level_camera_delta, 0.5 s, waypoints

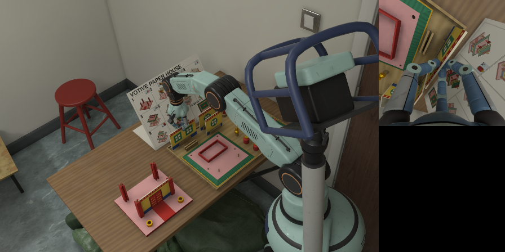R -160 1275 1318, 3 100 -2, -66 3 75, 5, tips 0 -13 148, 7 5 148, -9 5 148. Base. Camera 1376, -7 69 72, 100 10 0

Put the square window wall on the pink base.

R496465494500489500529t500530480i467481469m534480468
